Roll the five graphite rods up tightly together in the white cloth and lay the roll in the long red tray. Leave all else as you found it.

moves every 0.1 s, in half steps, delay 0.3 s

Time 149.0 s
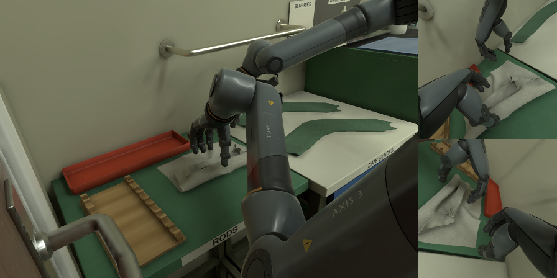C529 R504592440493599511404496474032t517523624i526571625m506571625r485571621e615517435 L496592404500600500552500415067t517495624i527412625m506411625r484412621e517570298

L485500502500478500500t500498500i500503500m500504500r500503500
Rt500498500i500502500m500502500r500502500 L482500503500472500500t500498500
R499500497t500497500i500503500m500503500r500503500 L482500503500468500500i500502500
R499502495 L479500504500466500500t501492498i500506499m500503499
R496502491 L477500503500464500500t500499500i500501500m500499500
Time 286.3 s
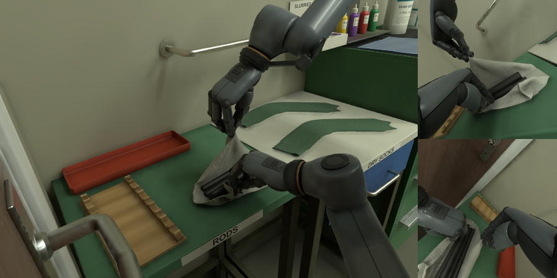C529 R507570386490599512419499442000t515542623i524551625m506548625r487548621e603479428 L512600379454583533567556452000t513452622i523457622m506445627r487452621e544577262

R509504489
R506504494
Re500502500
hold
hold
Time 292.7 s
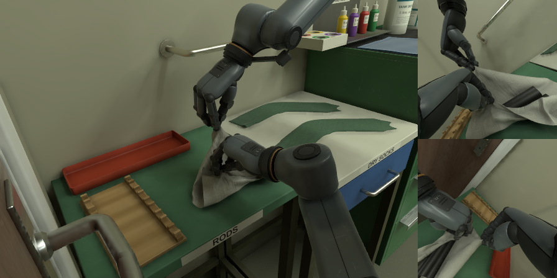C529 R499569393490599512418499442000t515543623i524550625m506548625r487548621e598478424 L503592386455579542558561446000t513452622i523457622m506445627r487452621e535575263

R491504511498500499500 L498506503
R490504513 L496506502501500503500t509471484m500515492
R488504512498500499500 L496500502t507480490i499507496m500510494r500497500
R490504513 L498496503t505500499i501492502m500498499r499492500
R494502506498500499500 L497494505t503514501i501484502m500494497r499488500
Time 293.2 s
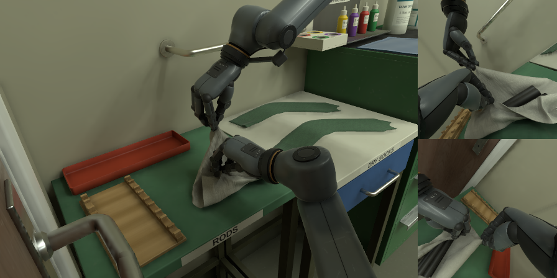C529 R497570395491599511418499442000t515543623i524550625m506548625r487548621e597481425 L503593386454578543557562447000t513452622i523457622m506445627r487452621e535575263

L495494504t503517502i501485502m500493498r499492500e488498504
L495494504t504519503i501487502m500496497r499493500
L495494504t503509502i501493501m500498499
Lt501502501
L499498502t501498500m500501500
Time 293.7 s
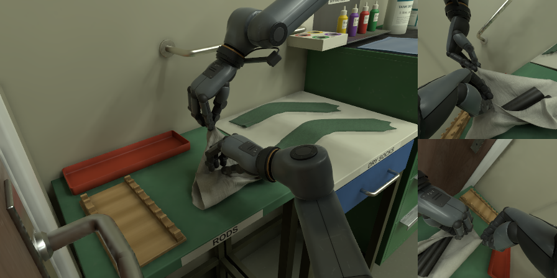C529 R495570397492599511418499442000t515543623i524550625m506548625r487548621e597483426 L502592387454578543557563447011t516467623i525442624m506438625r486440621e534575264

L498494503i500499500
L497486505
L497478505m500500501
L502474501t500503500i500497500m500497501r500497500
L513476498502500501500i500496500
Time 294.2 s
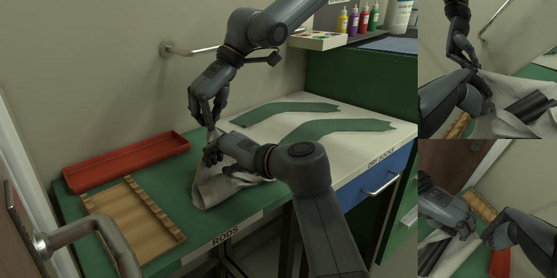C529 R495570397491599511418499442000t515543623i524550625m506548625r487548621e597483426 L501591388454578543557563446014t517468624i525439624m506438624r486438621e533575265

L525480494503500502500i500497500m500497500
L542488488504500505500
L553494483506500506500
L555502480506502506500
L551510477
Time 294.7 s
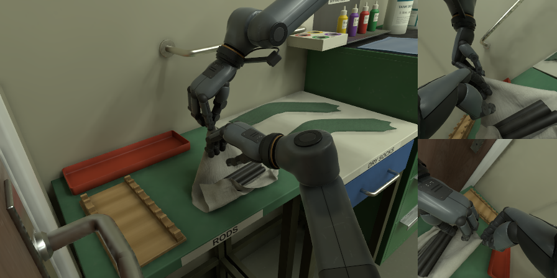C529 R495570397492599511418499442000t515543623i524550625m506548625r487548621e597483426 L504585388453577544556564448020t517471624i525435624m506435625r486435621e534575265

L547518477503504502500e508492475
L541520478503504502500
L527516486
L510506495500502500500
hold
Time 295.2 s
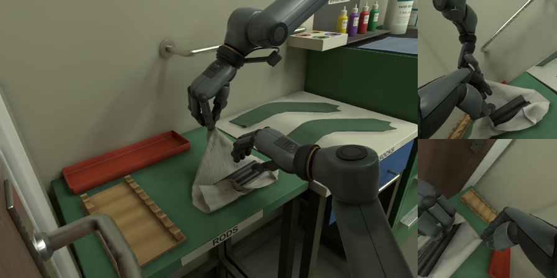C529 R495570397491599511418499442000t515543623i524550625m506548625r487548621e597483426 L519587381451573548552569449020t517471624i525435624m506435625r486435621e540574258

hold
hold
hold
L487506483500502500500
L475514468500504500500
L474520465
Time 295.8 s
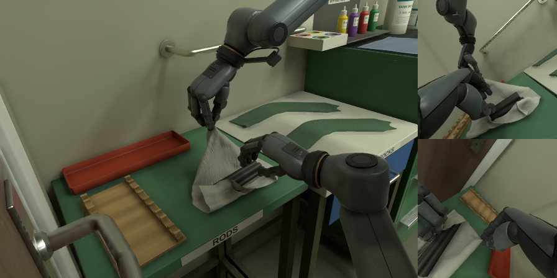C529 R495570397492599511418499442000t515543623i524550625m506548625r487548621e597483426 L520588381452573549551569449020t517471624i525435624m506435625r486435621e540574257

L480522476
L486526484
L489524491
L493514496
hold
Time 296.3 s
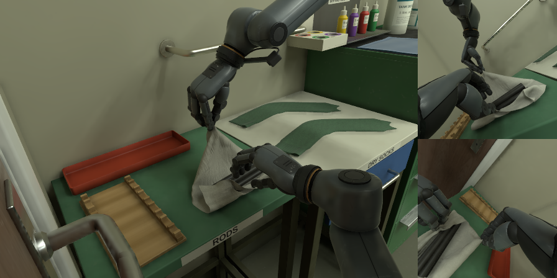C529 R495570397492599511418499442000t515543623i524550625m506548625r487548621e597483426 L516592375453573550551569448020t517471624i525435624m506435625r486435621e537570250

hold
L502500501
hold
hold
L501508503
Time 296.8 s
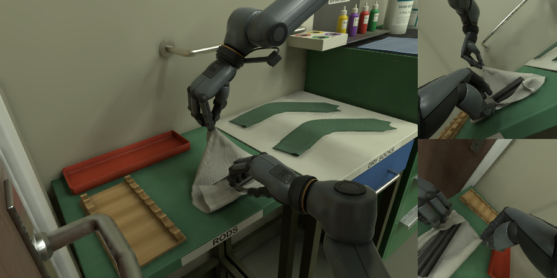C529 R495570397491599511418499442000t515543623i524550625m506548625r487548621e597483426 L514595374453573550551569448020t517471624i525435624m506435625r486435621e536569249

L500516507
L499514509
L498508508
L496504510
L495502511
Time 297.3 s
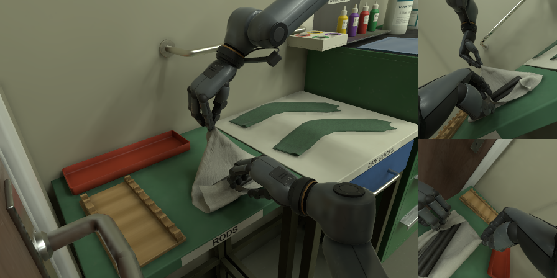C529 R495570397491599511418499442000t515543623i524550625m506548625r487548621e597483426 L514597375453573550551569448020t517471624i525435624m506435625r486435621e536569250

L494500510
L494500510t500498500i500502500m500503500r500502500
L498502508t500496499i500501500m500501499
Lt501489497i500505499m500503499r500505500
L502504501t502480493i499510497m500505498r500505500
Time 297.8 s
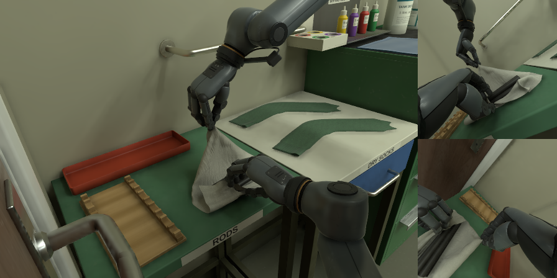C529 R495570397491599511418499442000t515543623i524550625m506548625r487548621e597483426 L513598378453573550551569448019t517471624i525435624m506435625r486435621e536571253

L502504501t503473489i499515495m500508497
L502504501t503475488i499514494m500508497
L502502501i499512495m500506498r500502500
L503502502t503485492m500505498r500502500
L503504502t504485492i499514494r500503500
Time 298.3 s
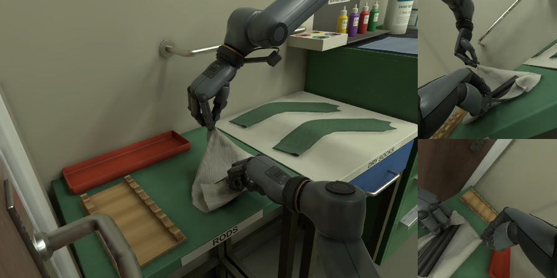C529 R495570397491599511418499442000t515543623i524550625m506548625r487548621e597483426 L513599378453573550551569448000t518451617i524444622m506443622r486441621e536571254

Li499515494m500505498
L500498500t504484492r500502500
L503488499i499516494m500506499
L505478499m500506498r500501500e495498497
L504474500t504483491i499517493r500502500
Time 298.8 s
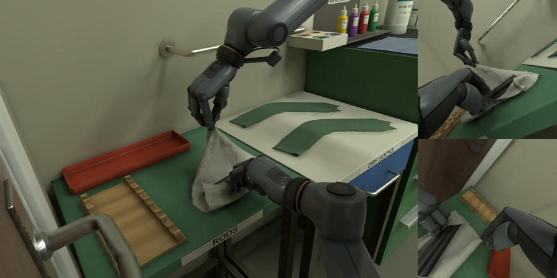C529 R495570397491599511418499442000t515543623i524550625m506548625r487548621e597483426 L513600379453573549551569448000t517449617i524443623m506445622r487444621e536572254

L505474503t504482490m500507497
L504474505t500512506i500499501m500498502r500502500
L503474507t500509506i500502501m500501502r500502500
L501474510m500502502
L503478511i500505500m500504500
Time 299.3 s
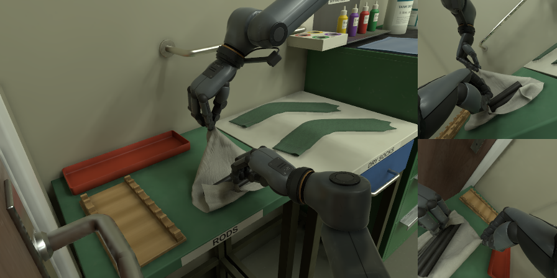C529 R495570397492599511418499442000t515543623i524550625m506548625r487548621e597483426 L515593379453573550551568448000t517450619i524442624m506445623r487447621e536572254

L500486507t501496499i500503499m500501499
L501494503t502482493i499510496m500505497
Lt502481492i499511496m500505498
L500500500t501490496i499507498m500503499
Lt501499500i500502500m500501500
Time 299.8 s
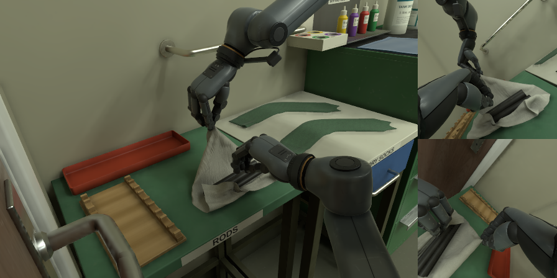C529 R495570397491599511418499442000t515543623i524550625m506548625r487548621e597483426 L515589381453573550551569448000t517457624i524446625m506447624r487448621e537573256

L498502503t501500499
L498504503i500501499
hold
Li500502499
hold
hold
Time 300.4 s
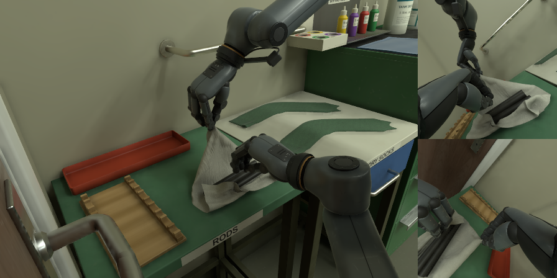C529 R495570397491599511418499442000t515543623i524550625m506548625r487548621e597483426 L515589381453573550551569448000t516457623i524446625m506448624r487448621e537573256

L503500495t501499500i500501500m500499500r500499500
L507500488t500506501i501495500m500493500r499492501
L509498485t500514501i501488501m500488501r499486500
L508498484t500515500i501488500m500487500r499490500
L507506485t500511500r499492500
L506514487
L503524488
